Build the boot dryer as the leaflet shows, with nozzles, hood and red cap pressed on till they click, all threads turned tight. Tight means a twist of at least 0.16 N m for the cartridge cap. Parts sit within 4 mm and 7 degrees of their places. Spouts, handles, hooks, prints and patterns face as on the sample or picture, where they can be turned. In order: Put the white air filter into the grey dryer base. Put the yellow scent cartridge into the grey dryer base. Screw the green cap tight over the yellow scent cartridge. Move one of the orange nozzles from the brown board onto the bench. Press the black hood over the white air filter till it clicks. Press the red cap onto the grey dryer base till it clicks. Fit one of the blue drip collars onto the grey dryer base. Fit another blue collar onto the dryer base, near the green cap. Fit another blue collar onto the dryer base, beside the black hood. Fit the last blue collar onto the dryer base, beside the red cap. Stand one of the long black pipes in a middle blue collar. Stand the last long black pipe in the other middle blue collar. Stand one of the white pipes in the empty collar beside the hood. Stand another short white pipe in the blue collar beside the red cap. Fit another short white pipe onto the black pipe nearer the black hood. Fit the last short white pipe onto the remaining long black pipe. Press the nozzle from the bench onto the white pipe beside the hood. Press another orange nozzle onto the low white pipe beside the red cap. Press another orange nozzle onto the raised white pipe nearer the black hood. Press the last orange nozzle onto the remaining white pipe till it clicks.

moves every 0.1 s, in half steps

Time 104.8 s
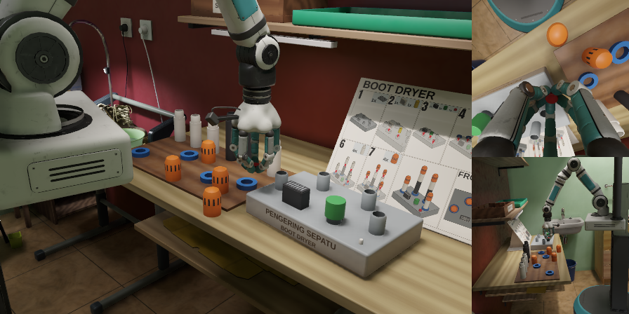C522 R513594475500600502560499580014t500487646i515495645m510514646r491512646l488497645e465449439

R564486411
R566486412498504499500
R565488409
R565490409
R565490409500504500500
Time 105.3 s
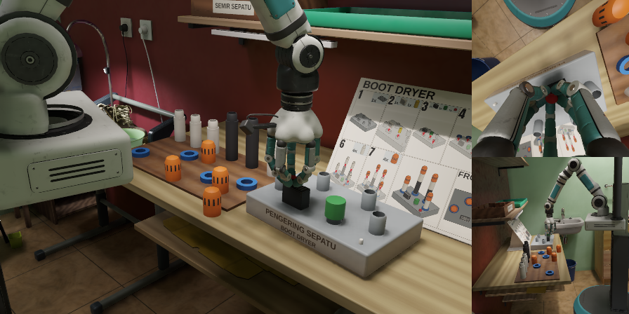C522 R531591452500600502562499579014t500487646i515495645m510514646r491512646l488497645e471449428

R564492411t500528480i465517467l537509467
R566494412498504499500
R567504413
R568514416498504499500
R565532424
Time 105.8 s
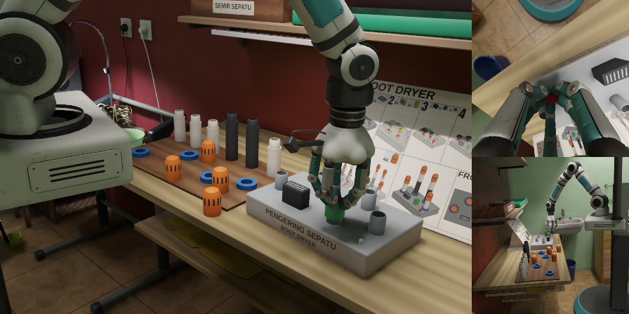C522 R549593429500600501565499576014t500487646i515495645m510514646r491512646l488497645e480453418

R558544436497502500500
R541546456497502500500
R524538475
R510520490
R501506498
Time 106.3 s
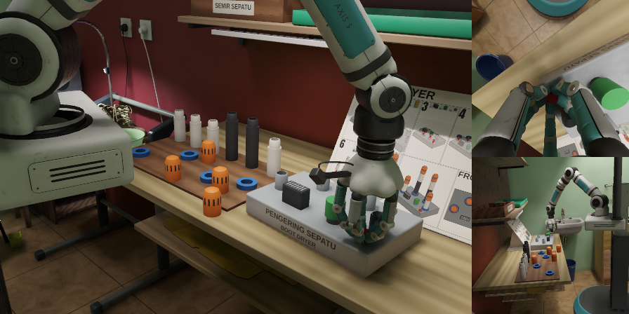C522 R557602420499600500566500575014t500487646i515495645m510514646r491512646l488497645e491462415

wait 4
R497498500
hold
hold
hold
R499504502
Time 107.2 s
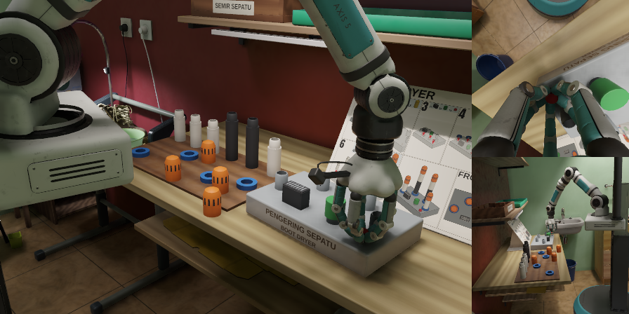C522 R557603421500600500566500575014t500487646i515495645m510514646r491512646l488497645e491462415

R499510502
R500514500
R500514500t500527481m475465462l536508468
R498508499
hold
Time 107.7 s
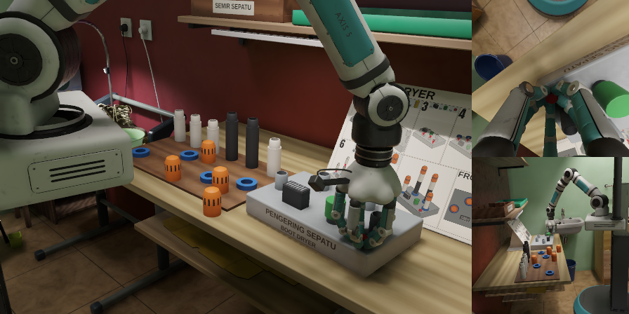C522 R557606421500600500566500576014t500487646i515495645m510514646r491512646l488497645e493464415

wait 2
Rt500514492i480510486m485479484r516481484l521505486
R498496499t500499500i499500500m500499500r500499500l501500500
Ri501500500m500501500r500501500l499500500
hold
Rt500500499m500500499r500500499
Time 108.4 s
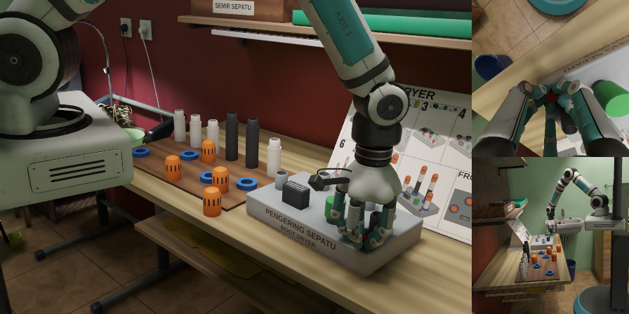C522 R557606421500600500566500575020t500484646i518494646m511517647r489515647l485496646e493464415

Ri500500499l500500499
Rt500495499i504499499m502502499r498503499l496498499
R498496499t500491500i507498500m504505499r496506499l492496500
R499488502i507498501
R499480502t500496501i503499501m502502500r498503500l495498501
R498474503m500499501
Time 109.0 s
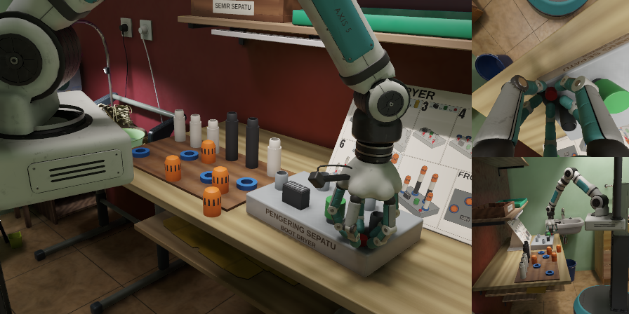C522 R557604421500600500566500575033t500476646i524493646m515521646r486519646l478493646e492463415

R499476502i499500501r500500501
R497484500i499500500
hold
R498498499
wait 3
Rt500503500i497501500m498497500r502497500l503501500
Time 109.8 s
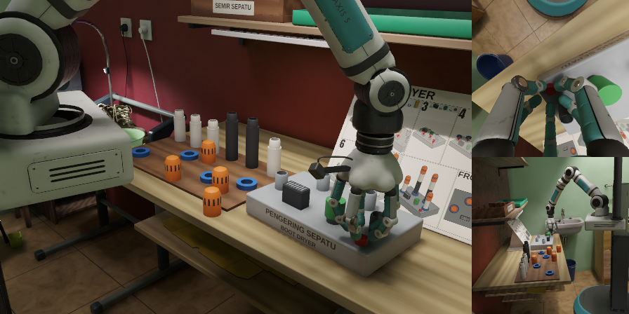C522 R557600422500600500566500575033t500476646i523493646m514519647r486520647l477492646e490461415

R498500499t500505500i496501500m497496500r503495500l504501500
Rt500505500i496501500m497495500r503495500l505502500
Rt500505500i496501500m496495499r504495499l505502500
Rt500505500i496501500m496495499r504495499l505502500
Rt500505500i495502500m497496500r503496500l505502500
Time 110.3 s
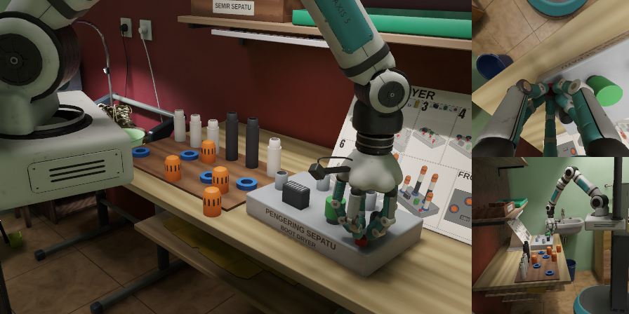C522 R557601421500600500566500575017t500483647i518494647m509513646r490513647l483495647e490461415

Rt500505500i495502500m497496500r503496500l505502500
Rt500505500i495502500m497496500r503496500l505502500
Rt500505500i495502500m497496500r503495500l505502500
R500500500t500505500i495502500m497496500r503495500l506502500
R500510500t500506499i494502499m495494501r505494501l507502500
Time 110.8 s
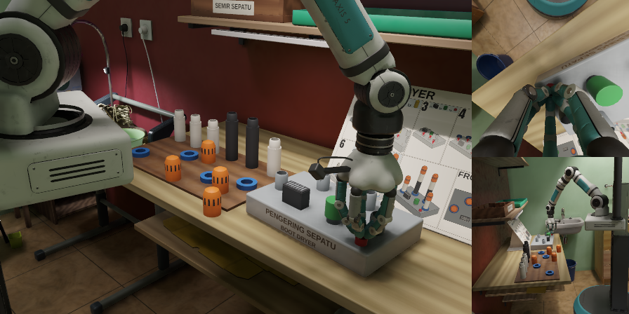C522 R557601421500600500566500575006t500489647i512496648m507509648r493509648l488497648e490461415

R497518500t500507499i492502500m495494501r505493501l509502501
R497522500t500506499i491503501l508502500
R496530499500500500500t500510494i486505492m490487492r510486492l517506492
R497532498t500511494m490488493r510486492l517506492
Rt500514492i484506487m488484490r513483489l520507489
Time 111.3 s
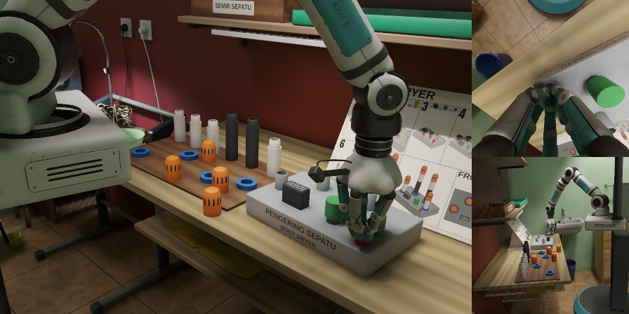C522 R557602422501600501566499575002t500490649i510496651m505506651r494507651l491496652e491462415

R495532496t500514492i482507487m487484489r514483488l521508488
Rt500511495i487505492m490489493r510487492l516506492
R497530498t500510495m491489493r509488493l515506493
R495520496t500501497i496502495m497498497r503496497l505502497
R497510498t500484499i513497498m509514500r491512499l486496499
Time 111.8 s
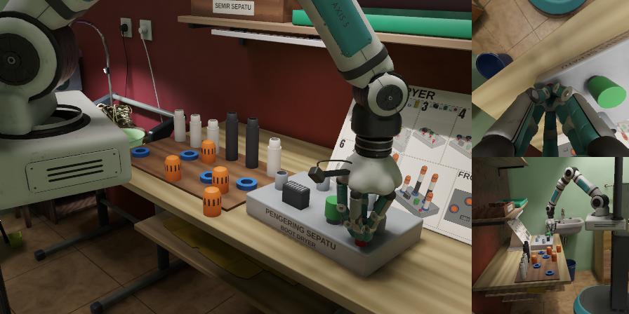C522 R557602422501600500566499575002t500490649i511495649m505505650r495507651l492497651e491462415

R496498499t500473499i526493499m516525498r483523497l473492497
R493488500t500477499i524494499m518527497r483523497l470491496
R486472505t500485499i516495499m515522495r487518496l475492495
R475462514m507510497l489496498
R454460531500498500500m502503499l497499499
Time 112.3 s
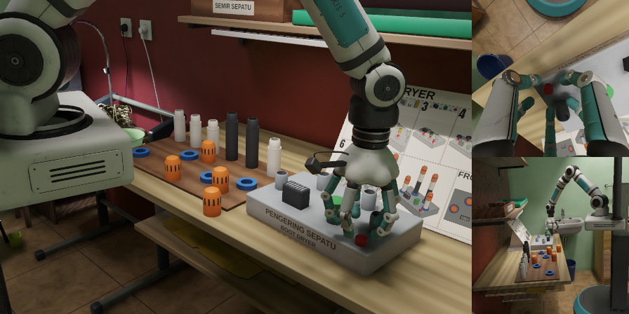C522 R555597423500600500566500575060t500462647i536488647m523531646r478530647l463488646e487459416

R435462546
R424470561500496500500
R421480569
R422490574502496501500
R425498577
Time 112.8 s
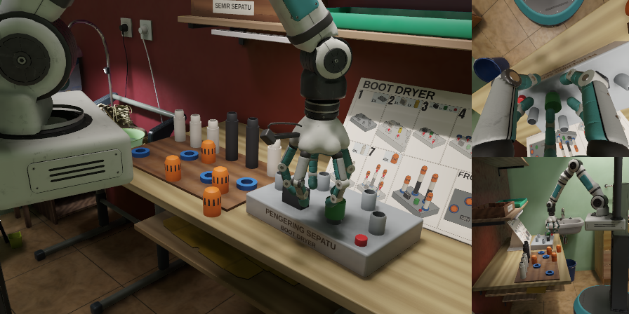C522 R536591439500600500563500577062t500461647i537488647m523532646r477532646l463488646e474449422

R427502578502498501500
R426504579500496500500
R426504579
R429504579502496501500
R429504579
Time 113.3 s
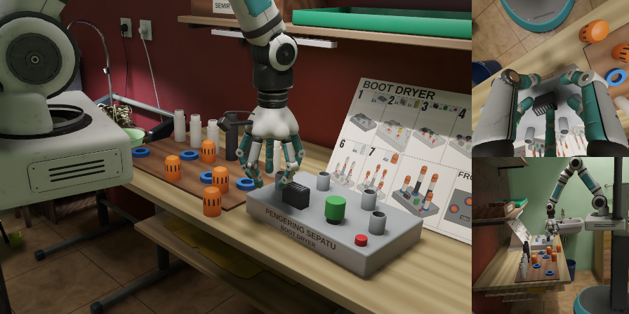C522 R518592459501600500562500579062t500461647i537488647m523532646r477532646l463488646e465446431

R429506579502498501500
R429506579502496501500
R429506579
R429506579502498501500
R430506580502498501500
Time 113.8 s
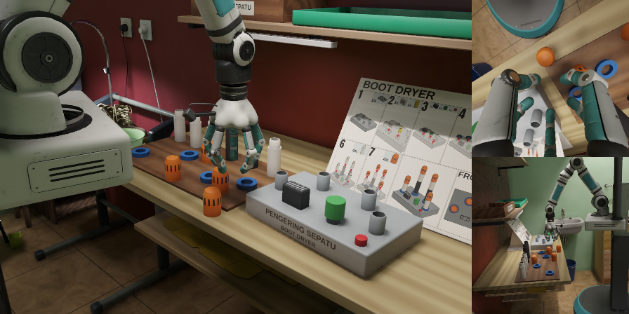C522 R497594483500600500559500581062t500461647i537488647m523532646r477532646l463488646e458447442

R430506580502496501500
R430506577
R430506577502496501500
R429506579
R430506580502498501500
